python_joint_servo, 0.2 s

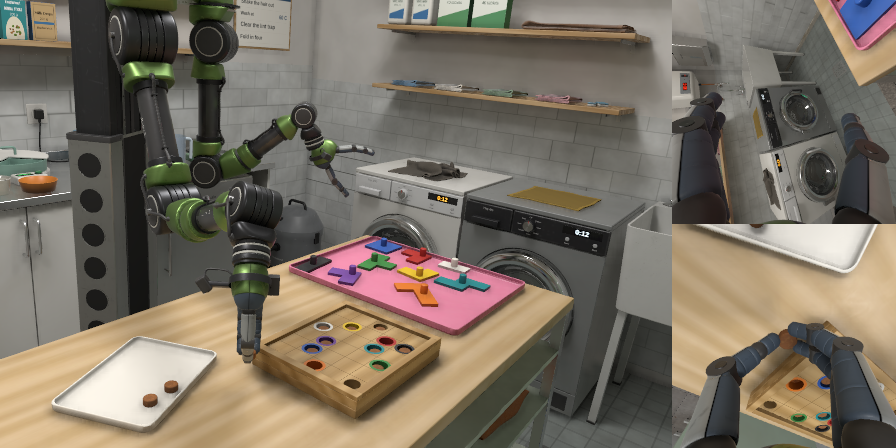R joints 44 19 92 -20 -77 -150, 452 -632 68, 0 0 -100, -25 97 0, 10, tips 0 -13 144, 12 13 145, -12 16 146. L joints 4 -8 138 -2 -106 5, 519 271 194, 88 16 -44, -44 -8 -90, 126, tips 0 75 145, 12 -74 147, -12 -74 147. Torso joints 661. Base. Camera 685 -1443 548, -12 95 -29, 99 15 7
right.servo_j([0.769, 0.337, 1.611, -0.353, -1.344, -2.621])
right.gripper.move(0.010)
right.move_thumb(0.000, -0.013, 0.144)
right.move_index(0.012, 0.013, 0.145)
right.move_middle(-0.012, 0.016, 0.146)
left.servo_j([0.078, -0.142, 2.408, -0.041, -1.852, 0.082])
left.gripper.move(0.126)
left.move_thumb(0.000, 0.075, 0.145)
left.move_index(0.012, -0.074, 0.147)
left.move_middle(-0.012, -0.074, 0.147)
torso.move(0.661)
base.move(0.000, 0.000, 0.000)

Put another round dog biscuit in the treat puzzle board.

right.servo_j([0.648, 0.426, 1.478, -0.363, -1.297, -2.596])
right.gripper.move(0.000)
right.move_thumb(0.000, -0.005, 0.141)
right.move_index(0.012, 0.010, 0.144)
right.move_middle(-0.012, 0.006, 0.142)
